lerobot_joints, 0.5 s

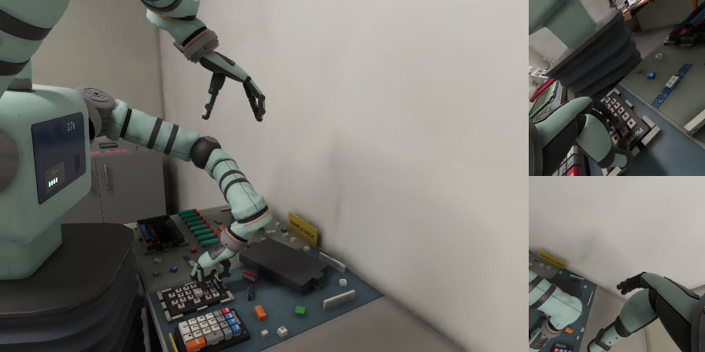R joints 136 47 -88 111 -114 96 -116, 405 3 1224, 0 0 -100, 100 0 0, 81, tips 13 -10 103, 18 89 104, 3 90 105. L joints 70 26 -79 83 134 -103 -61, 355 41 827, 2 16 -99, 95 31 7, 17, tips 14 -19 91, 14 -59 92, 5 -37 61. Torso joints 274. Base. Camera 390 -612 1297, 12 95 -30, 99 -12 2
{"right_j1.pos": 136.0, "right_j2.pos": 47.4, "right_j3.pos": -87.6, "right_j4.pos": 111.3, "right_j5.pos": -114.1, "right_j6.pos": 96.1, "right_j7.pos": -116.2, "right_grip.pos": 100, "right_thumb_x.pos": 12.6, "right_thumb_y.pos": -10.3, "right_thumb_z.pos": 103.3, "right_index_x.pos": 17.8, "right_index_y.pos": 89.0, "right_index_z.pos": 104.3, "right_middle_x.pos": 3.4, "right_middle_y.pos": 89.6, "right_middle_z.pos": 105.3, "left_j1.pos": 69.6, "left_j2.pos": 26.3, "left_j3.pos": -79.4, "left_j4.pos": 82.9, "left_j5.pos": 134.4, "left_j6.pos": -102.6, "left_j7.pos": -60.7, "left_grip.pos": 21, "left_thumb_x.pos": 13.5, "left_thumb_y.pos": -18.8, "left_thumb_z.pos": 90.7, "left_index_x.pos": 14.2, "left_index_y.pos": -59.1, "left_index_z.pos": 91.6, "left_middle_x.pos": 5.1, "left_middle_y.pos": -36.8, "left_middle_z.pos": 61.1, "t1.pos": 274.2, "forward.pos": 0.0, "left.pos": 0.0, "turn_left.pos": 0.0}

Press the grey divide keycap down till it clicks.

{"right_j1.pos": 135.6, "right_j2.pos": 47.2, "right_j3.pos": -87.8, "right_j4.pos": 110.6, "right_j5.pos": -114.1, "right_j6.pos": 95.8, "right_j7.pos": -116.7, "right_grip.pos": 100, "right_thumb_x.pos": 12.6, "right_thumb_y.pos": -10.3, "right_thumb_z.pos": 103.3, "right_index_x.pos": 17.8, "right_index_y.pos": 89.0, "right_index_z.pos": 104.3, "right_middle_x.pos": 3.4, "right_middle_y.pos": 89.6, "right_middle_z.pos": 105.3, "left_j1.pos": 68.3, "left_j2.pos": 24.5, "left_j3.pos": -79.8, "left_j4.pos": 79.1, "left_j5.pos": 132.3, "left_j6.pos": -102.4, "left_j7.pos": -62.8, "left_grip.pos": 22, "left_thumb_x.pos": 13.6, "left_thumb_y.pos": -18.6, "left_thumb_z.pos": 90.7, "left_index_x.pos": 14.0, "left_index_y.pos": -59.5, "left_index_z.pos": 92.1, "left_middle_x.pos": 5.2, "left_middle_y.pos": -36.8, "left_middle_z.pos": 61.6, "t1.pos": 273.8, "forward.pos": 0.0, "left.pos": 0.0, "turn_left.pos": 0.0}
